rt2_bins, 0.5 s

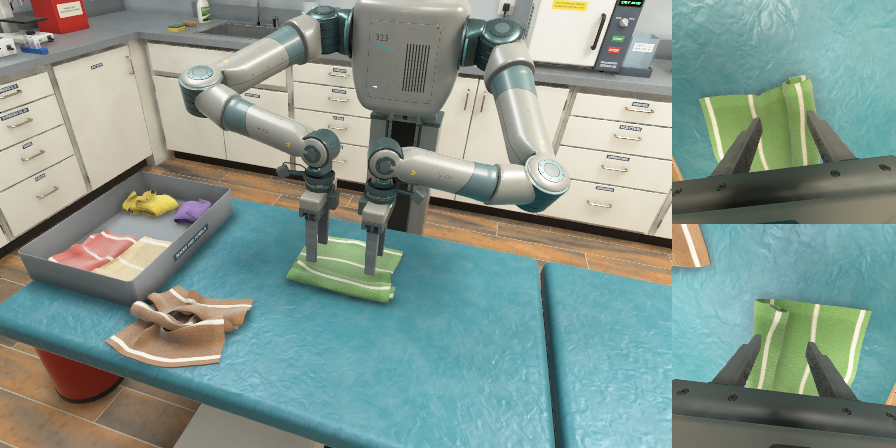R 552 -87 76, 5 -1 -100, -100 0 -5, 70. L 554 57 78, 4 0 -100, 100 -1 4, 70. Base. Camera 1355 207 724, -79 -24 -56, -31 95 3

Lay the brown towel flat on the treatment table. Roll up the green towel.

0 149 128 128 127 182 129 115 150 127 128 129 182 127 116 128 128 128
